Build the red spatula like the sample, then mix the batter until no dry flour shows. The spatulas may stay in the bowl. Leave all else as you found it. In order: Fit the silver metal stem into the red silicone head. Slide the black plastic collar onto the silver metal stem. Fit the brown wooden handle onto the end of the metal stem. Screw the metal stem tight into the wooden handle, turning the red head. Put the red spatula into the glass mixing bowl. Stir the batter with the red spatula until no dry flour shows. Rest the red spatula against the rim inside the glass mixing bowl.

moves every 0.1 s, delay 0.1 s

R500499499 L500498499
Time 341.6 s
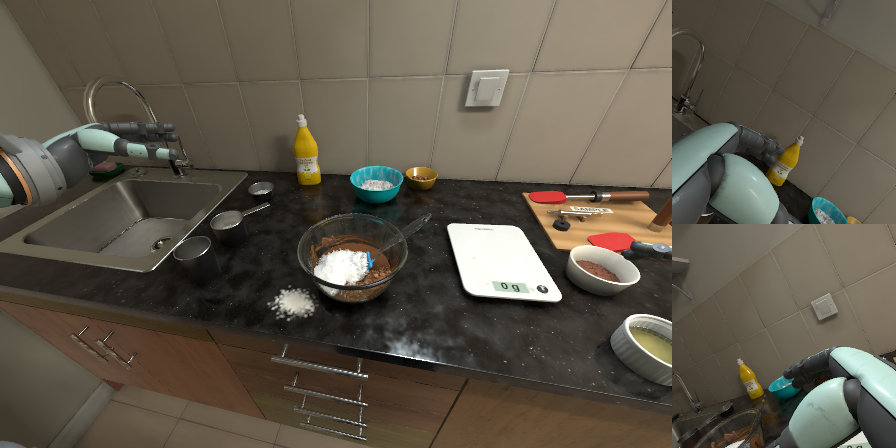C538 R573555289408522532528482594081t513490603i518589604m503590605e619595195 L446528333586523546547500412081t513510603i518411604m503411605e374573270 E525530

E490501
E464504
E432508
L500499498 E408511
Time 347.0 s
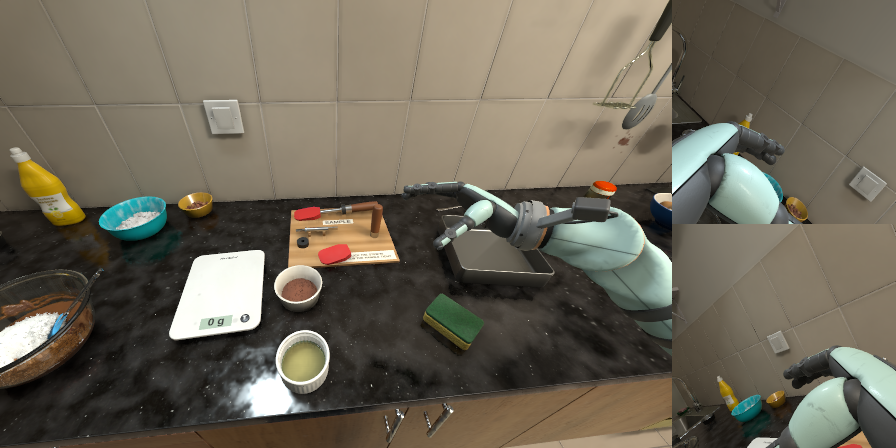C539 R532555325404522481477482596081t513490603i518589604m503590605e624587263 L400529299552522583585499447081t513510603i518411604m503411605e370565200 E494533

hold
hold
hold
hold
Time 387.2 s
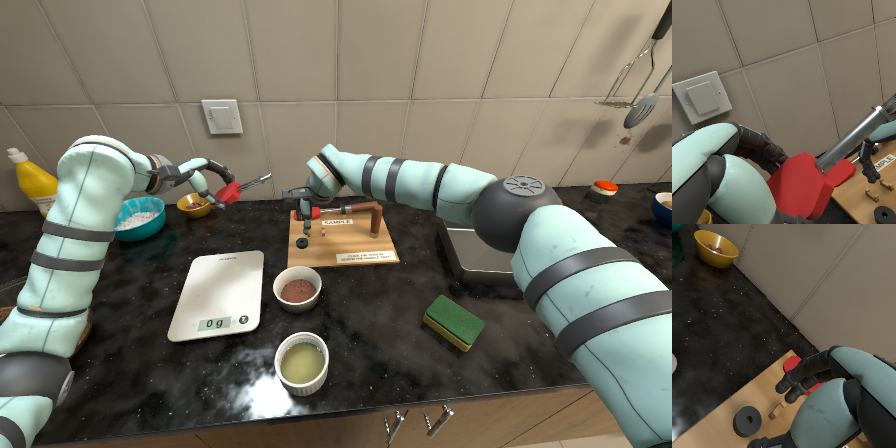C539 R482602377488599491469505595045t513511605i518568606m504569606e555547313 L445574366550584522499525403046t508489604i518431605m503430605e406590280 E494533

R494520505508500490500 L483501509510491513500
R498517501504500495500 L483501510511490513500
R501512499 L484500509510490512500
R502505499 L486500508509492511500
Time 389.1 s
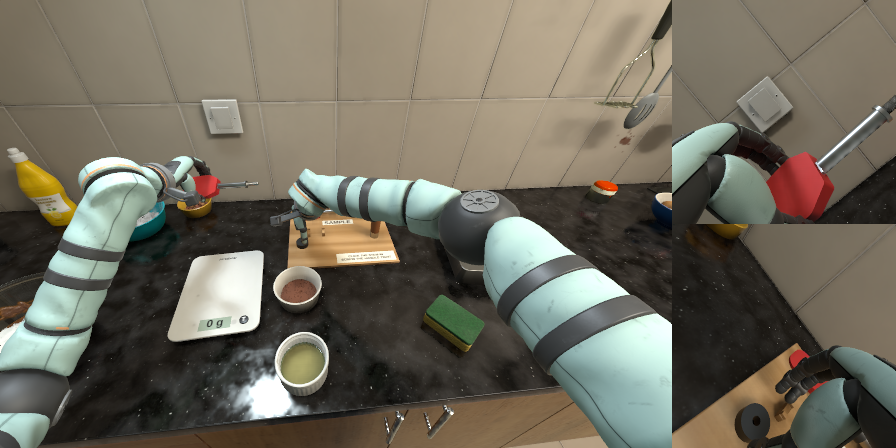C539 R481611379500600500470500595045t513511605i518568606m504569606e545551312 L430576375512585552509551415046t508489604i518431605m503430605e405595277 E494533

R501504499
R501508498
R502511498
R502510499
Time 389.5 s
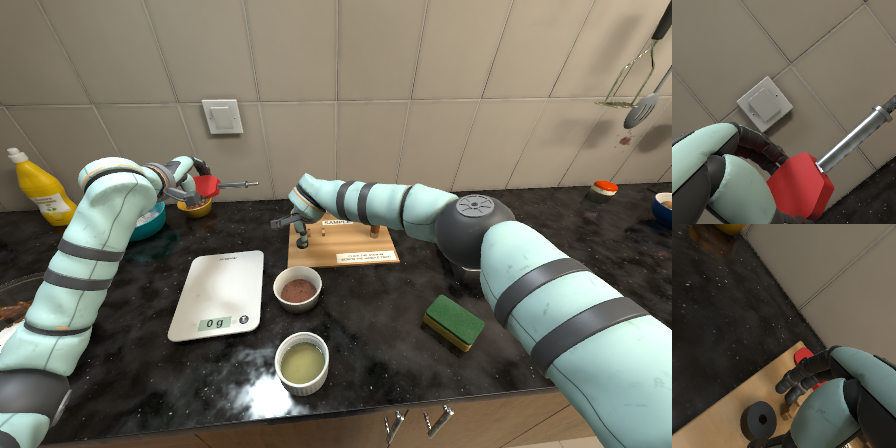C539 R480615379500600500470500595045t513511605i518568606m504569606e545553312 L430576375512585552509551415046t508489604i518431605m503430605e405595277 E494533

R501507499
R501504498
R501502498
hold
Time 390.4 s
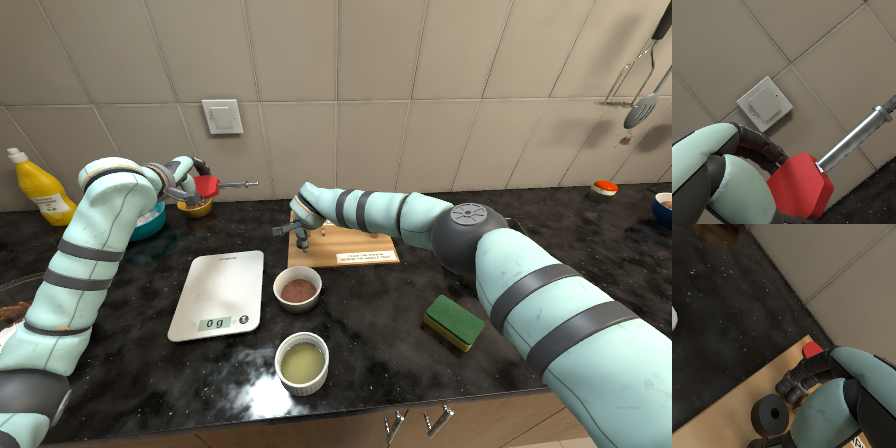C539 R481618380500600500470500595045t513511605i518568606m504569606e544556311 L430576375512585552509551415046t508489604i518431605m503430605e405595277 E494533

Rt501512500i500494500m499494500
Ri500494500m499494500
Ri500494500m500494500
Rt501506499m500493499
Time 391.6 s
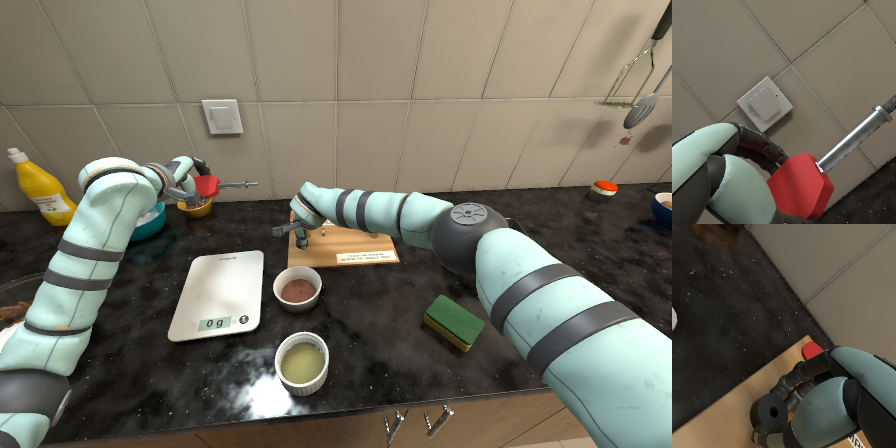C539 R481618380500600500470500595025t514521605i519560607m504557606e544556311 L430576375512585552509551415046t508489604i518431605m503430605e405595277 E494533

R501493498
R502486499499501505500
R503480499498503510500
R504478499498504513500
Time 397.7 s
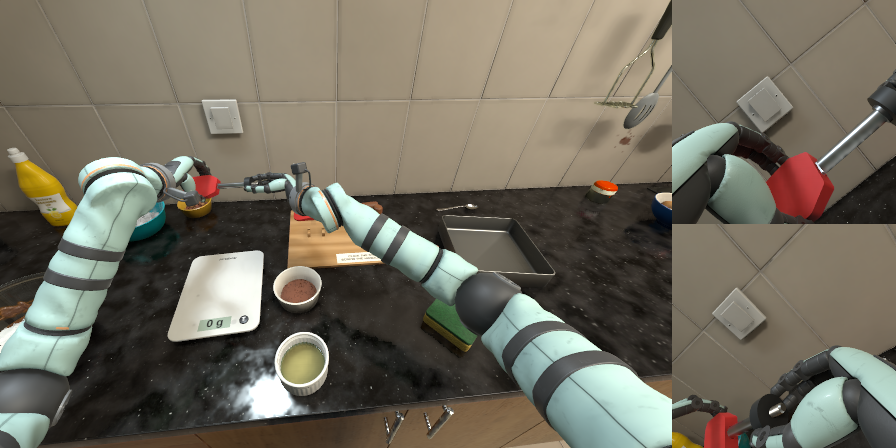C539 R458574375400508505506516599030t514519605i520562607m503560606e558583306 L430576375512585552509551415046t508489604i518431605m503430605e405594277 E494533

Rt499492499i499507499m500509499
Ri499504499m500506499
hold
Rt499499500i499500500
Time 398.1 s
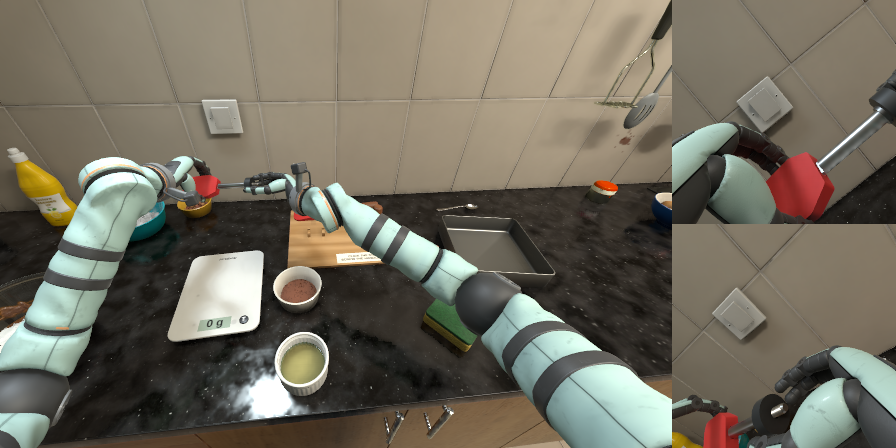C539 R458574375400508505506516599045t513511604i519568605m503568605e558583306 L430576375512585552509551415046t508489604i518431605m503430605e405594277 E494533

Ri499499500
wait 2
R502498498
R504498498
R508497498
R514496498
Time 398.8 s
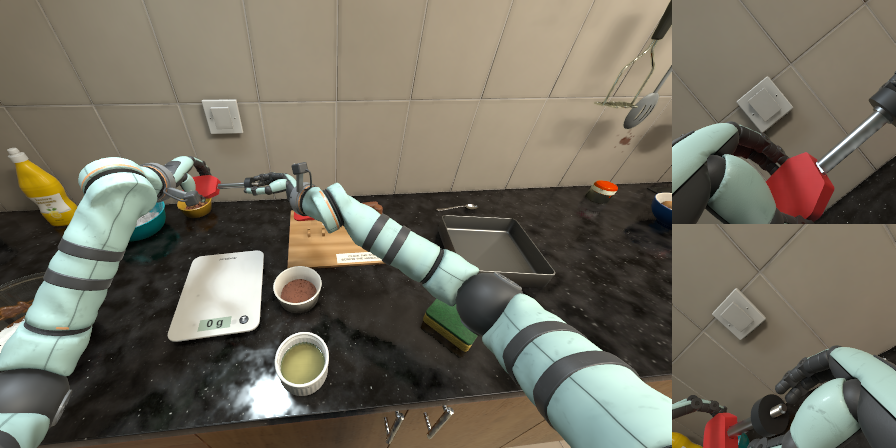C539 R458574374400508505506516599045t513511604i518568605m503568605e559583306 L430576375512585552509551415046t508489604i518431605m503430605e405594277 E494533

R526497499
R540499500500501499500
R549502502499502498500
R550505505499504498500
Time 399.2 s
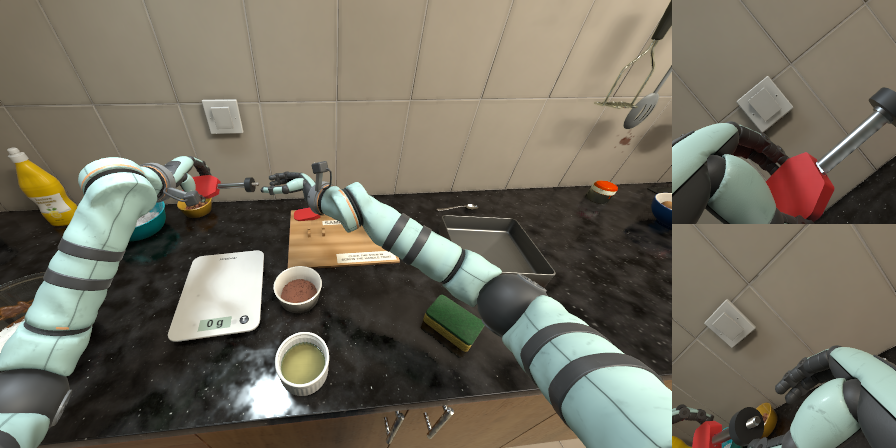C539 R469574375401509506507516598045t513511604i518568605m503568605e569583306 L430576375512585552509551415046t508489604i518431605m503430605e405595277 E494533

R549507507499504497500
R548508507499504496500
R548508507499505497500
R548508507499505497500
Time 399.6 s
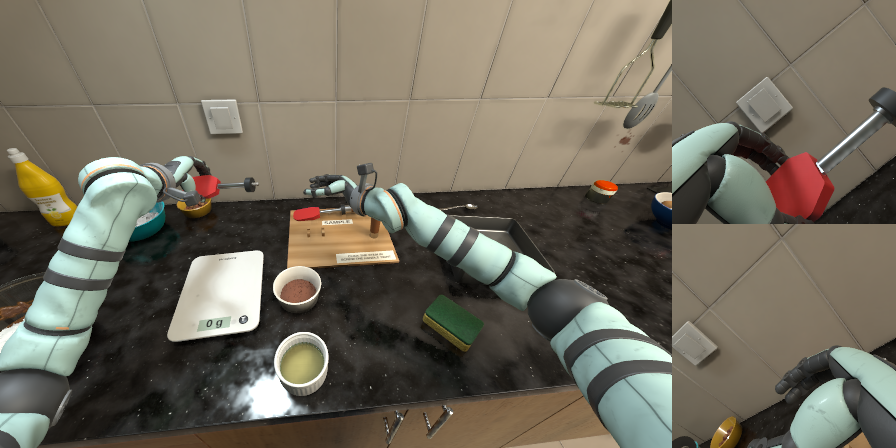C539 R491577378402514512514517597045t513511604i518568605m503568605e585582302 L430576375512585552509551415046t508489604i518431605m503430605e405594277 E494533

R548508506499504496500
R548508507499505496500
R548508507499505497500
R548508507499505497500
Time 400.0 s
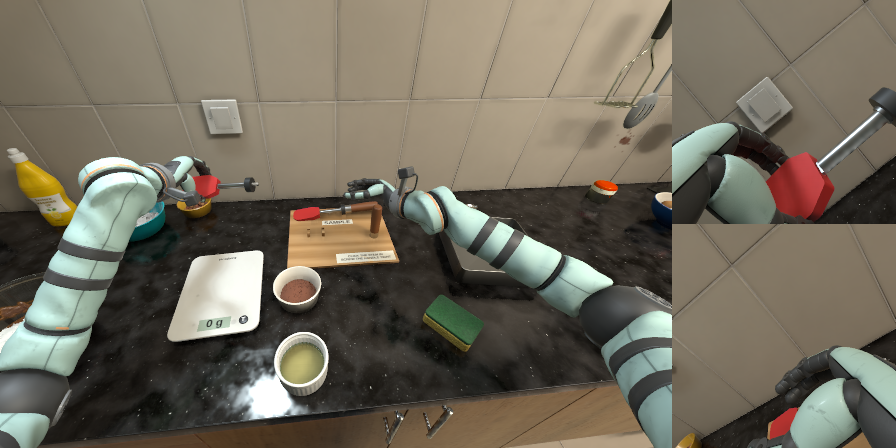C539 R513582382404519519523518596045t513511604i518568605m503568605e599578297 L430576375512585552509551415046t508489604i518431605m503430605e405594277 E494533

R545512507499505497500
R541520506499504497500
R530528504499503497500
R515536501
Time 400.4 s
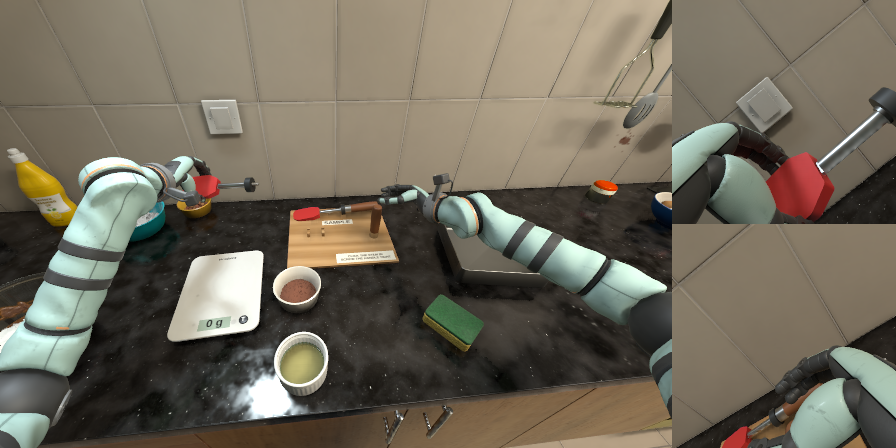C539 R533589386406523525530518594045t513511604i518568605m503568605e608574291 L430576375512585552509551415046t508489604i518431605m503430605e405595277 E494533

R505535499 L500498499
R500523499
R499512499
hold
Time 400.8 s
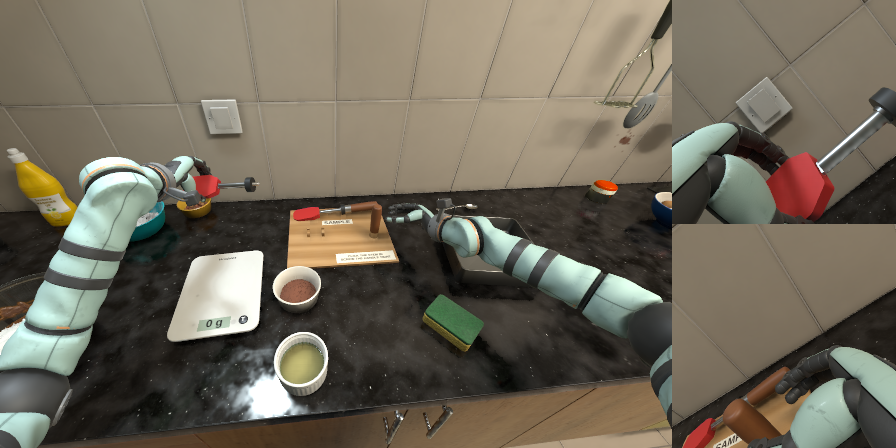C539 R537603387407525526531519593045t513511604i518568605m503568605e607578290 L430576375512585552509551415046t508489604i518431605m503430605e405594277 E494533

hold
hold
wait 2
R498498498
R497498498
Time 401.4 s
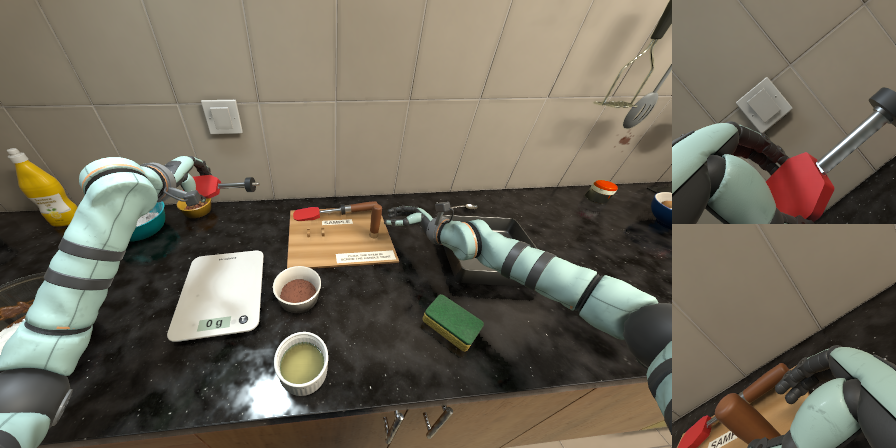C539 R537604387407525527531518593045t513511604i518568605m503568605e607578290 L430576375512585552509551415046t508489604i518431605m503430605e405594277 E494533

hold
hold
R496499498
R493500498
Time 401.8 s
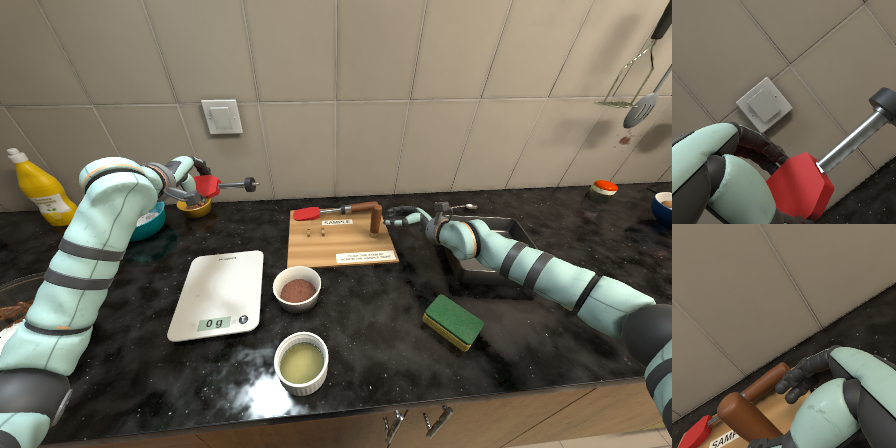C539 R537604387407525526531519593045t513511604i518568605m503568605e607579290 L430576375512585552509551415046t508489604i518431605m503430605e405594277 E494533

R488501500
R482503502
R478504503
R476504504
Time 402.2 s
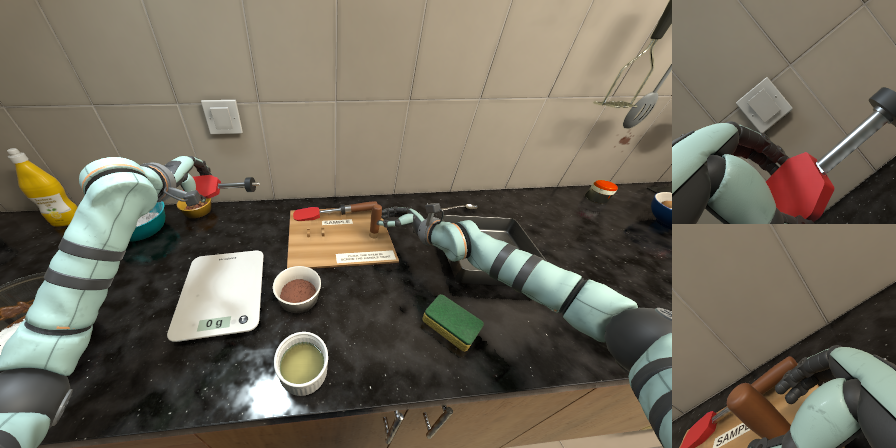C539 R532606388407525526531518593045t513511604i518568605m503568605e603583291 L430576376512585552509551415046t508489604i518431605m503430605e405594277 E494533

R476504504
R477503502 L500498498501500499500
R482502500
R487501499
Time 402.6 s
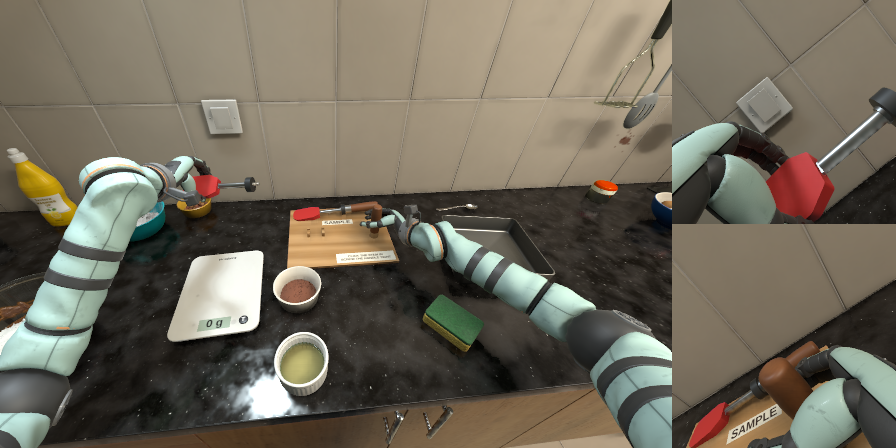C539 R521608390407525526531519593045t513511604i518568605m503568605e594589294 L430576375512584552510552415046t508489604i518431605m503430605e405595277 E494533

R492500499 L500498498500500500500
R497499499
L501498499
hold
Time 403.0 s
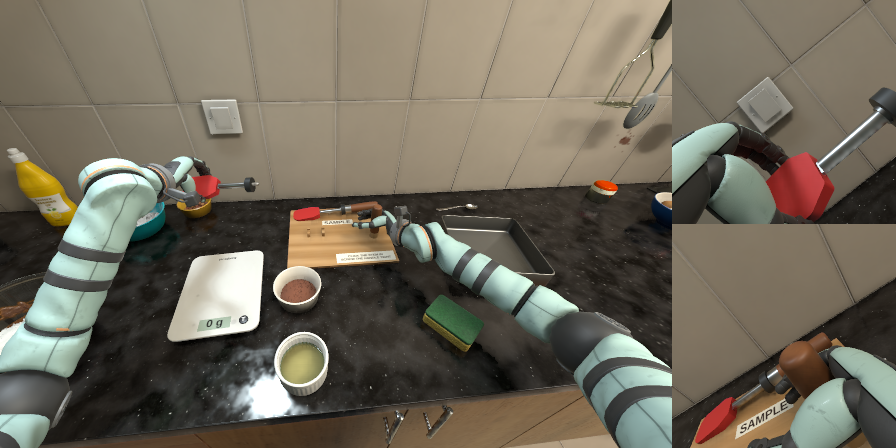C539 R518609390407525526531518593045t513511604i518568605m503568605e591591295 L430576375512584553510552415046t508489604i518431605m503430605e405595277 E494533

R499498499
hold
R500498498
Ri500489500m500488500
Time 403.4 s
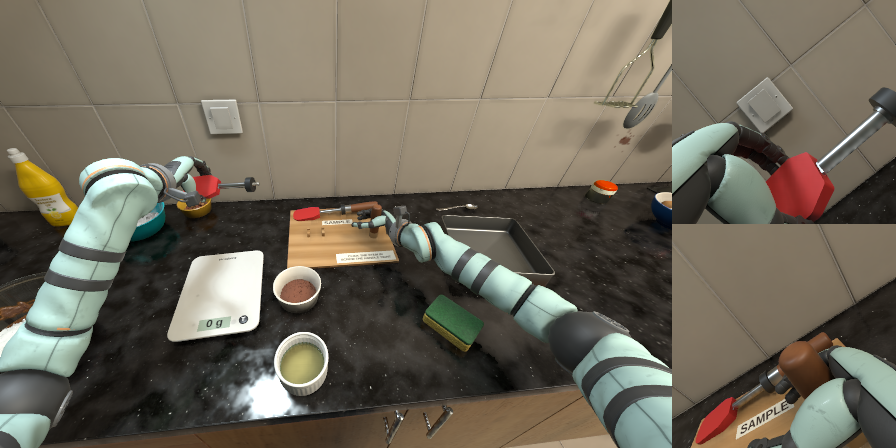C539 R517609391407525526531518593045t513511604i518568605m503568605e591591295 L430576375512584553510552415046t508489604i518431605m503430605e405595277 E494533

Ri501488501m500487501
Ri500479495m500480493
Ri500479493m501481491
Ri499480491m501481489
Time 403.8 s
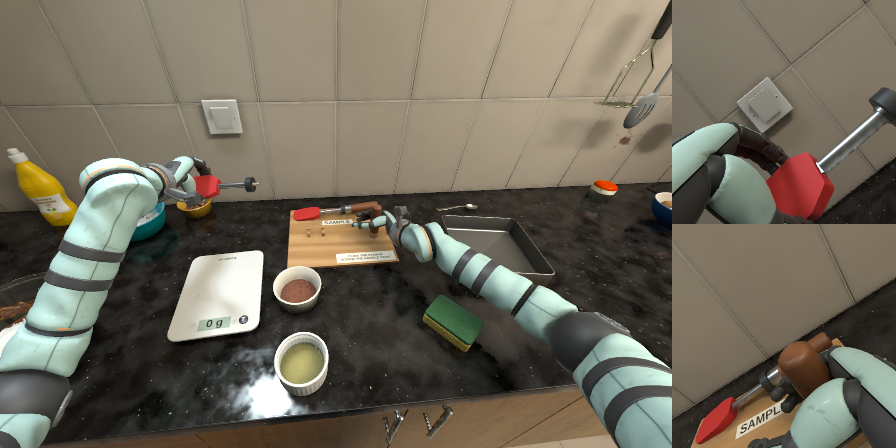C539 R517609390407525526531518593031t513511604i518555605m503555604e591591295 L430576375512584553510552415046t508489604i518431605m503430605e405595277 E494533

Ri498482489m501484487
Ri498487490m500485486
Ri499491491m500487485
Ri499495493m500490485
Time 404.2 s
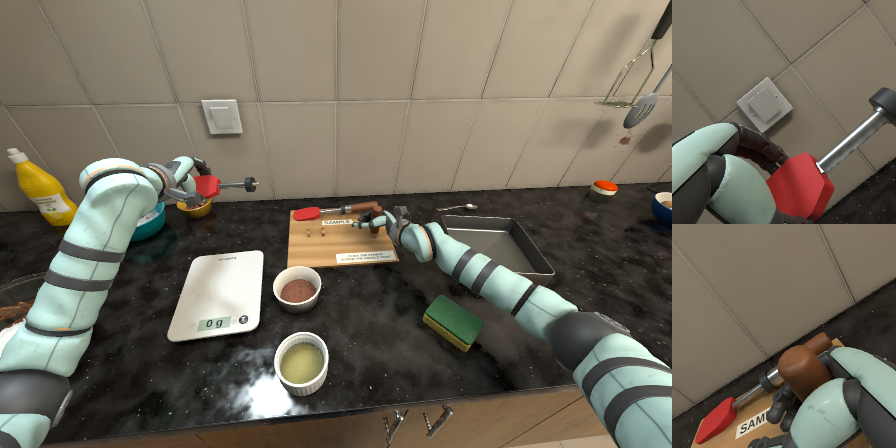C539 R517609390407525526531518593008t513511604i516530592m505532588e591591295 L430576375512584553510552415046t508489604i518431605m503430605e405595277 E494533

Ri500497494m500494488
Ri500498494m500498490
Ri500499494m500500492
Ri500499494m501501492
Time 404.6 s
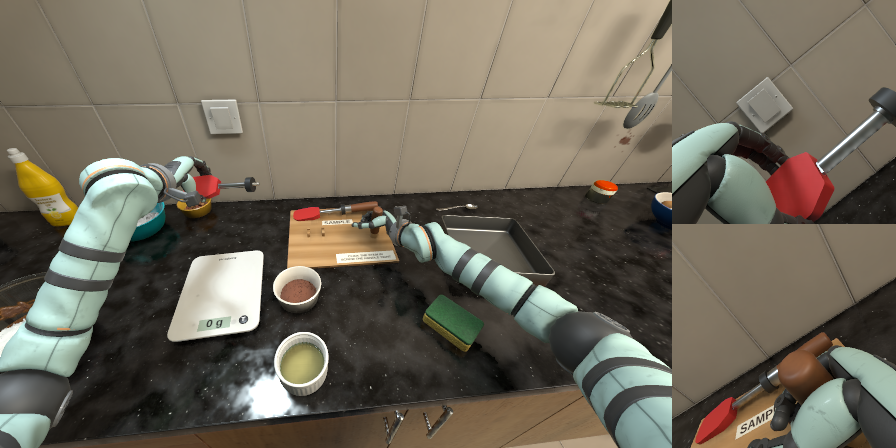C539 R517609390407525526531518593001t512511604i516525584m504523572e591591295 L430576375512584553510552415046t508489604i518431605m503430605e405595277 E494533

Ri500500494m501501492
Ri500500494m501502493
Ri500501494m500503494
Ri500501494m500504495
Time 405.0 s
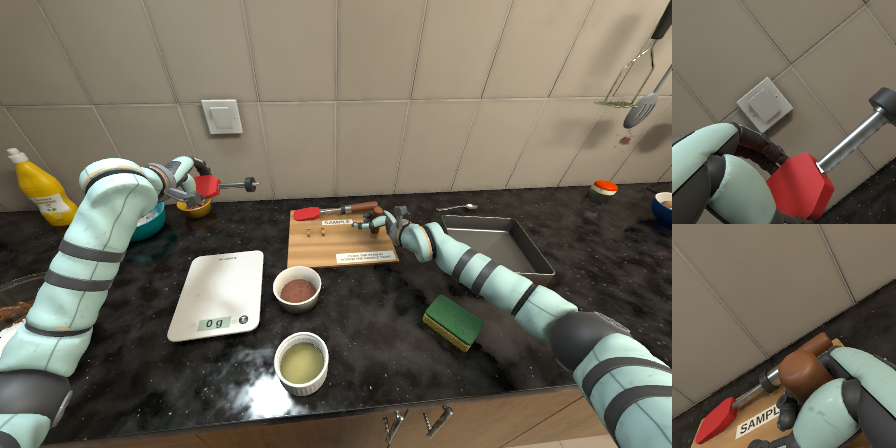C539 R517609390407525526531518593002t513510604i516524576m505525563e591591295 L430576375512584553510552415046t508489604i518431605m503430605e405595277 E494533

R501498498i500501494m499504496
hold
Ri500502494m499504496
Ri500502495
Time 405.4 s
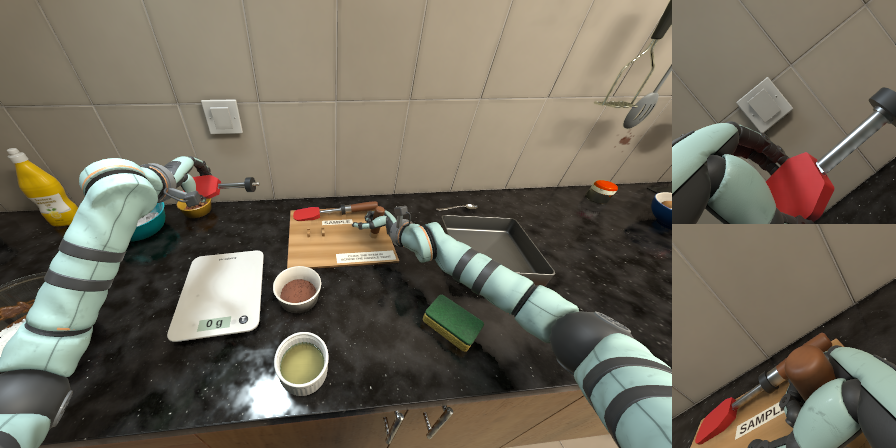C539 R518609390407525526531518593004t512511604i516526568m504528560e591590295 L430576375512584553510552415046t508489604i518431605m503430605e405595277 E494533

Ri500502495m500504496
Ri501503495
Ri501503495
Ri501503495
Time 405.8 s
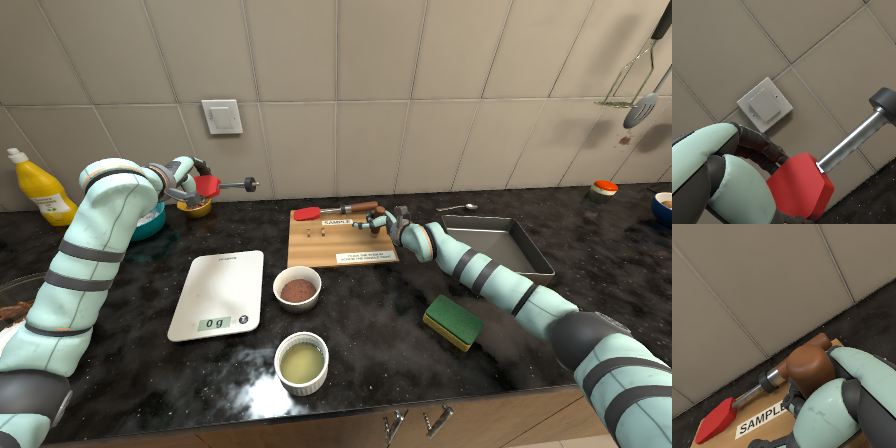C539 R518609390407525526531518593005t513511604i516528562m504529559e591590295 L430576375512584553510552415046t508489604i518431605m503430605e405595277 E494533

Ri500503495
Ri500503495
Ri500503495
hold
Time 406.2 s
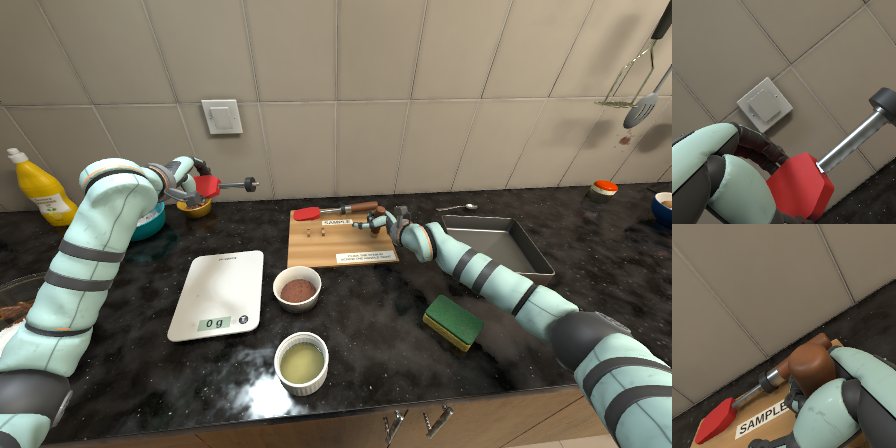C539 R518609390407525526531518593006t513511604i517530560m504529558e591590295 L430576375512584553510552415046t508489604i518431605m503430605e405595277 E494533

Ri500503495
hold
Rt495497500
Rt496510500
Rt498524499
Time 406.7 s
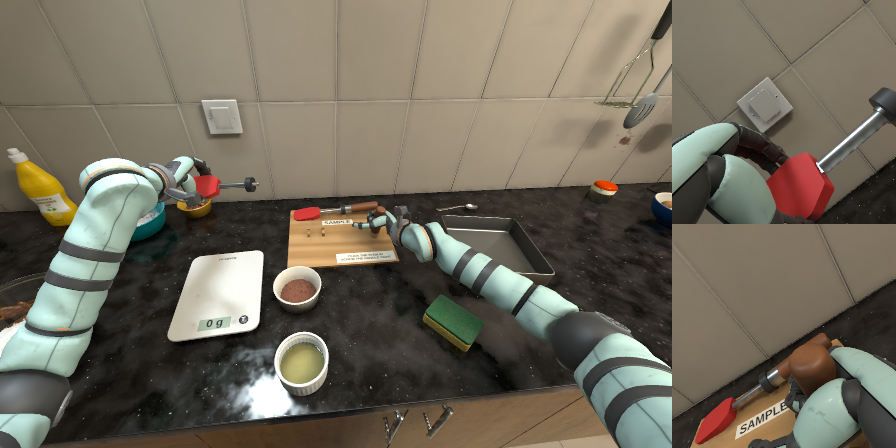C539 R518609390407525526531518593007t512511604i516530559m504529558e591590295 L430576375512584553510552415046t508489604i518431605m503430605e405595277 E494533

Rt504536493
Rt507537487
Rt505535481
Rt503532476
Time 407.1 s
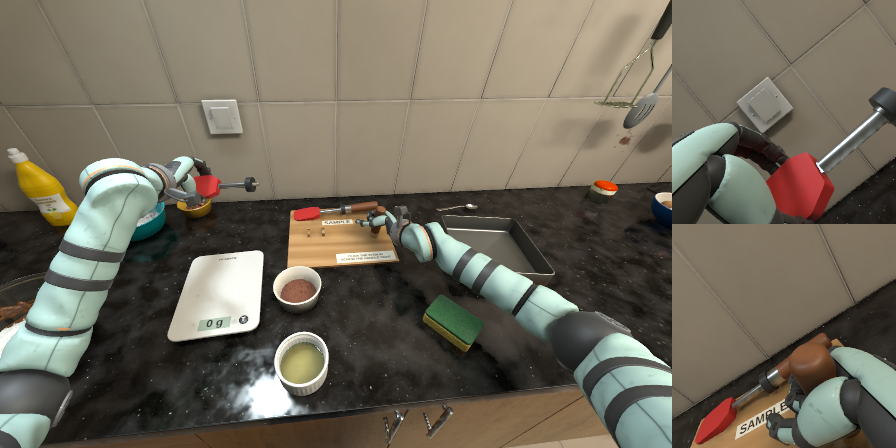C539 R518609390407525526531518593000t511539601i516530559m504530558e591590295 L430576375512584553510552415046t508489604i518431605m503430605e405595277 E494533

Rt502528475
Rt501526476
Rt503525478
hold
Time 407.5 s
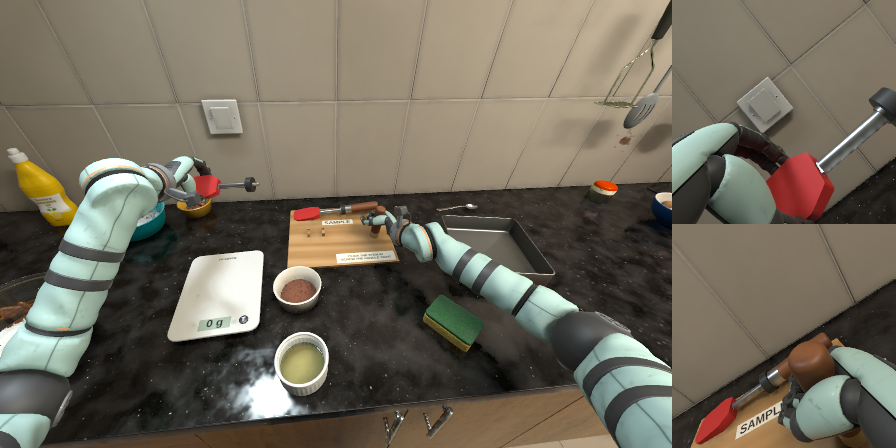C539 R518609390407525526531518593000t510551591i517532559m504531558e591590295 L430576375512584553510552415046t508489604i518431605m503430605e405595277 E494533

hold
R500496499 L500495499
R500488498e497492500 L500487498e504491501
R501479498e496481499 L501479497e505482499
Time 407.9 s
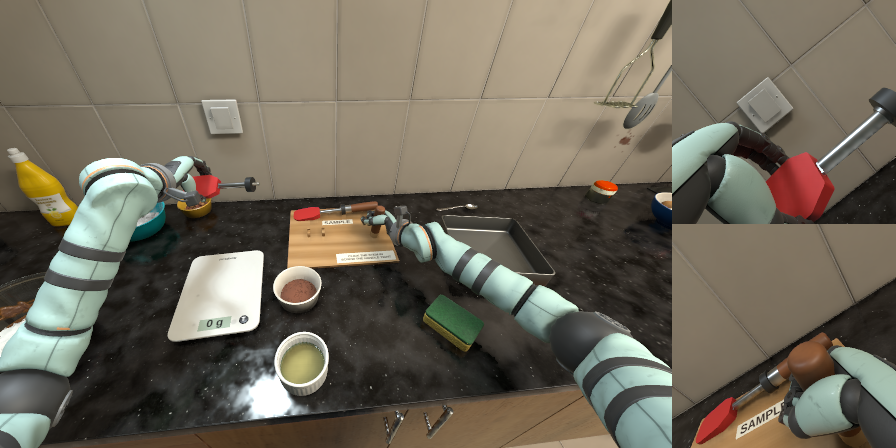C539 R518609390407525526531519593000t510552591i517533560m504531558e591590295 L430575375512584553510552415046t508489604i518431605m503430605e405594277 E494533

R501473497501500500500e496473499 L501473497e504475498
R500474496e496472500 L500474497e504474499
R499477498e495472501 L500476498e504476499
R499482499e494474501 L500482500e504478498
